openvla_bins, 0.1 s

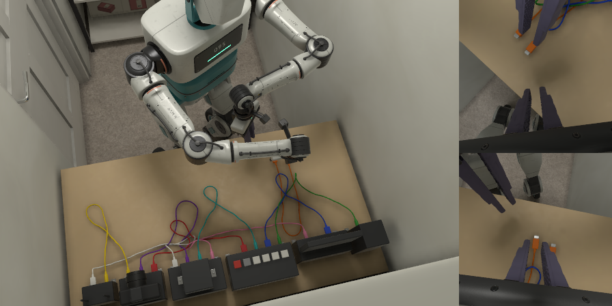R 174 -1 1462, -14 7 99, 96 -23 15, 23. L 75 -55 1494, 15 47 87, -45 82 -36, 18. Base. Camera 2255, 5 -37 -93

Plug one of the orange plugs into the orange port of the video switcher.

129 128 130 128 127 126 47 128 128 128 128 128 128 36 128 128 128
